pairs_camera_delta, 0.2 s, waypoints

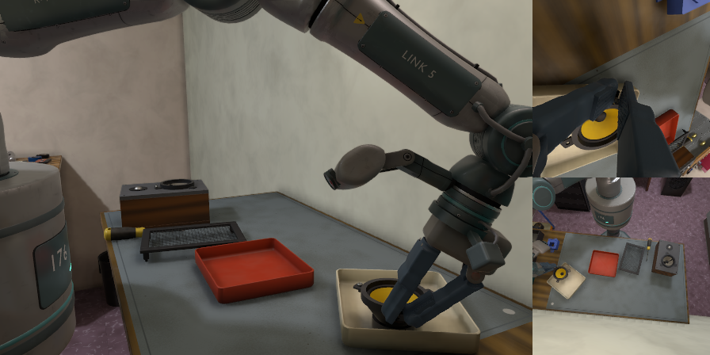R 165 170 531, -43 86 28, -87 -47 10, 7. Base. Camera 1140, -2 -98 -19

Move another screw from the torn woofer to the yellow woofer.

position x=+0 y=+2 z=+0 grip=+1 | base forward=+0 left=+0 turn_left=+0.0
